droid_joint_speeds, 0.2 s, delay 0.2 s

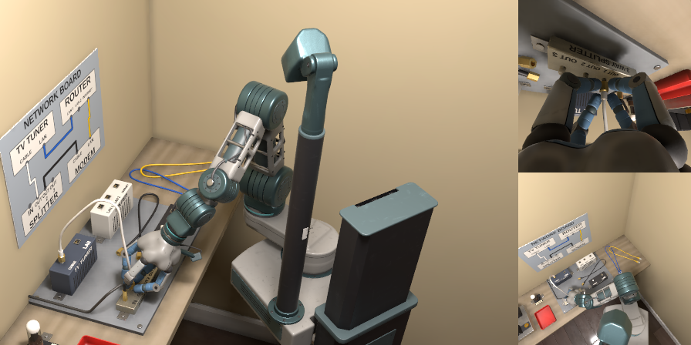R joints -17 -97 4 134 25 14 -13, 186 450 66, 19 55 -81, -48 78 41, 21, tips 0 -21 156, 21 0 157, 0 19 156, -20 0 157. Torso joints 552. Base. Camera -910 912 1312, 64 -47 -61, -55 -83 7

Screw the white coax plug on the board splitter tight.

[0.05, 0.04, 0.00, 0.01, -0.10, -0.03, -0.12, 0.86, 0.000, 0.000, 0.000, 0.000, 0.000, 0.000, 0.000, 0.000, 0.000, 0.000, 0.000, 0.000, 0.000, 0.000, 0.000, 0.00]
